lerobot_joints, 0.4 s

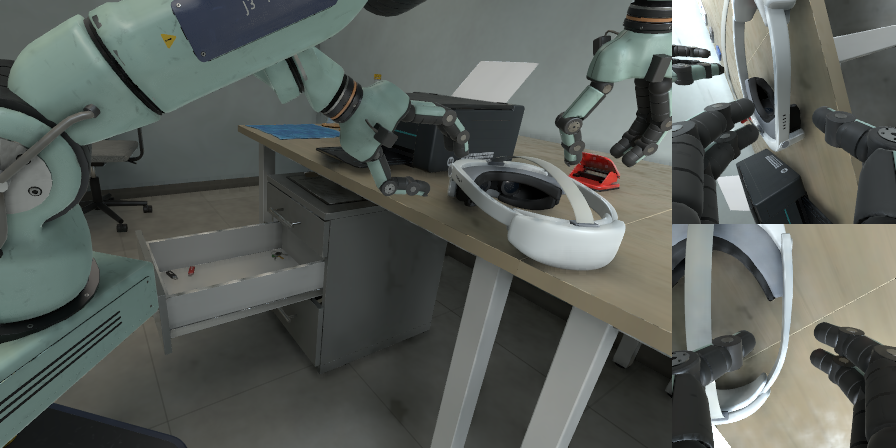R joints 48 40 -24 30 -13 100 -19, 474 -862 579, 27 -7 -96, 24 -96 14, 59, tips 0 -41 176, 15 40 178, -15 40 178. L joints -65 70 10 68 87 -23 -91, 407 -609 539, 45 -75 -49, -13 48 -87, 58, tips 0 41 177, 15 -39 178, -15 -39 178. Torso joints 295. Camera -209 -575 673, 91 18 -38, 22 -97 7
{"right_j1.pos": 48.3, "right_j2.pos": 39.8, "right_j3.pos": -23.6, "right_j4.pos": 30.0, "right_j5.pos": -12.7, "right_j6.pos": 100.2, "right_j7.pos": -19.2, "right_grip.pos": 39, "right_thumb_x.pos": 0.0, "right_thumb_y.pos": -41.2, "right_thumb_z.pos": 176.5, "right_index_x.pos": 15.2, "right_index_y.pos": 39.9, "right_index_z.pos": 177.8, "right_middle_x.pos": -15.2, "right_middle_y.pos": 39.9, "right_middle_z.pos": 177.8, "left_j1.pos": -64.7, "left_j2.pos": 70.4, "left_j3.pos": 10.4, "left_j4.pos": 68.1, "left_j5.pos": 87.5, "left_j6.pos": -23.4, "left_j7.pos": -91.3, "left_grip.pos": 38, "left_thumb_x.pos": 0.0, "left_thumb_y.pos": 41.2, "left_thumb_z.pos": 176.6, "left_index_x.pos": 15.2, "left_index_y.pos": -39.4, "left_index_z.pos": 178.2, "left_middle_x.pos": -15.2, "left_middle_y.pos": -39.0, "left_middle_z.pos": 178.4, "t1.pos": 294.6}

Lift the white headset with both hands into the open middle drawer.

{"right_j1.pos": 48.1, "right_j2.pos": 42.0, "right_j3.pos": -22.5, "right_j4.pos": 34.0, "right_j5.pos": -9.6, "right_j6.pos": 92.0, "right_j7.pos": -16.1, "right_grip.pos": 28, "right_thumb_x.pos": 0.0, "right_thumb_y.pos": -33.2, "right_thumb_z.pos": 176.5, "right_index_x.pos": 15.2, "right_index_y.pos": 31.9, "right_index_z.pos": 177.9, "right_middle_x.pos": -15.2, "right_middle_y.pos": 31.9, "right_middle_z.pos": 177.9, "left_j1.pos": -63.3, "left_j2.pos": 80.7, "left_j3.pos": 14.7, "left_j4.pos": 51.9, "left_j5.pos": 98.3, "left_j6.pos": -25.3, "left_j7.pos": -107.3, "left_grip.pos": 28, "left_thumb_x.pos": 0.0, "left_thumb_y.pos": 33.2, "left_thumb_z.pos": 176.6, "left_index_x.pos": 15.2, "left_index_y.pos": -31.4, "left_index_z.pos": 178.2, "left_middle_x.pos": -15.2, "left_middle_y.pos": -29.9, "left_middle_z.pos": 178.4, "t1.pos": 294.6}
